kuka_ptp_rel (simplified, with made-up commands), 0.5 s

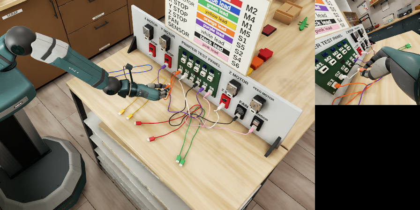R joints -48 50 88 -29 76, 550 601 101, 4 92 -39, 100 -4 0, 1, tips 15 34 125, 16 56 126, 6 44 65. Torso joints 610. Base. Camera 1112 20 1009, -45 43 -78, 69 72 -1

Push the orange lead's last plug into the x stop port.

PTP_REL {A1 -0.03, A2 -0.22, A3 0.17, A4 -0.01, A5 -0.05}
GRIP(0.0)
SET_base({forward -3.4, left 0.0, turn_left -0.07})
